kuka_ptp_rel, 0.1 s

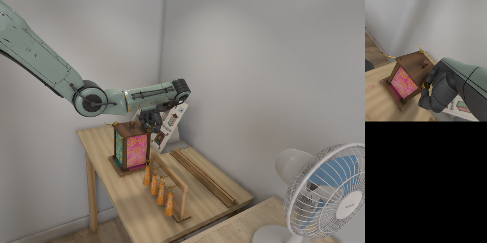R joints -11 36 62 40 -108 -100, 597 227 192, -2 4 -100, -50 86 5, 8, tips 22 37 129, 24 76 131, 8 53 89, -14 49 79. Torso joints 799. Base. Camera 340 -715 660, 37 84 -39, 93 -36 10

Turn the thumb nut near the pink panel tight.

PTP_REL {A1 -0.01, A2 0.12, A3 -0.28, A4 -0.03, A5 0.10, A6 -0.08}
GRIP(8.8)
SET_thumb({thumb_x 0.1, thumb_y 2.4, thumb_z -0.7})
SET_index({index_x 0.0, index_y -2.0, index_z -0.5})
SET_middle({middle_x 0.0, middle_y -0.2, middle_z -2.3})
SET_ring({ring_x 0.0, ring_y 0.7, ring_z -2.5})
